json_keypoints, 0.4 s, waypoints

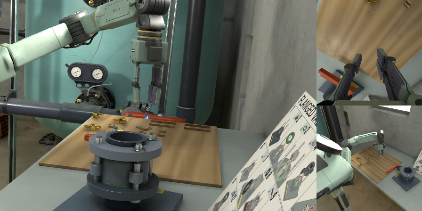R 695 25 166, 1 -1 -100, 84 54 0, 35. Base. Camera 827 -1082 376, -9 98 -20, 99 10 8
{"arm": {"points": [693.8, 25.4, 285.5, 671.3, 9.8, 165.5, 717.9, 39.7, 165.6]}, "base": [0.0, 0.0, 0.000]}

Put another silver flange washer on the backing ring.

{"arm": {"points": [672.7, 143.9, 245.5, 658.4, 119.7, 125.6, 688.0, 166.5, 125.5]}, "base": [0.0, 0.1, 0.000]}
